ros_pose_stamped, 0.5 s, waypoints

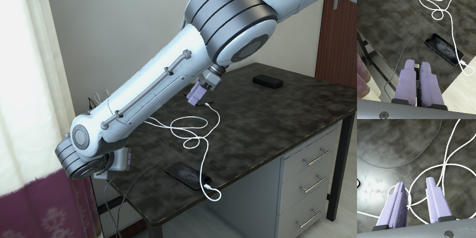R 456 -263 897, 62 15 -77, 22 -97 -1, 30. L 582 176 933, -8 -82 -57, -100 10 0, 10. Base. Camera 331 842 1380, 14 -88 -45, -99 -13 -7
right_pose: {position: {x: 0.4563, y: -0.2627, z: 0.8971}, orientation: {x: -0.936, y: -0.105, z: -0.333, w: 0.041}}
right_gripper: {position: 0.0300}
left_pose: {position: {x: 0.5824, y: 0.1761, z: 0.9332}, orientation: {x: 0.596, y: -0.656, z: 0.312, w: 0.343}}
left_gripper: {position: 0.0098}
base: {forward: 0.0000, left: 0.0000, turn_left: 0.000}

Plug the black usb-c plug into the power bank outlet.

right_pose: {position: {x: 0.4558, y: -0.2628, z: 0.8968}, orientation: {x: -0.936, y: -0.105, z: -0.333, w: 0.041}}
left_pose: {position: {x: 0.6053, y: 0.0454, z: 0.9591}, orientation: {x: 0.569, y: -0.680, z: 0.296, w: 0.355}}
left_gripper: {position: 0.0000}
base: {forward: -0.0001, left: -0.0002, turn_left: 0.000}
